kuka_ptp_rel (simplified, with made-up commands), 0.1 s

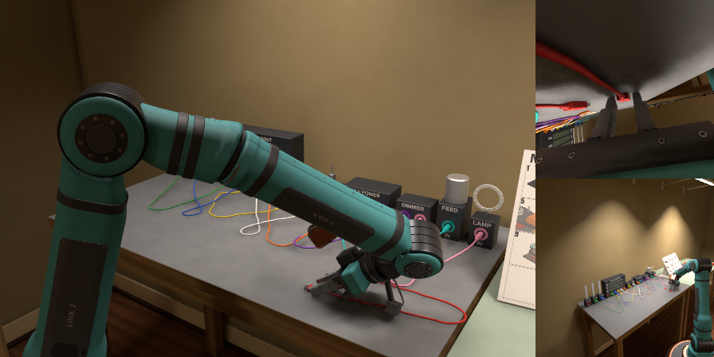R joints 24 11 111 32 104 -147, 568 -104 16, -38 73 -57, -89 -46 0, 25. Camera 23 -783 561, 50 80 -34, 84 -54 -3

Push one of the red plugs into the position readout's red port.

GRIP(0.0)
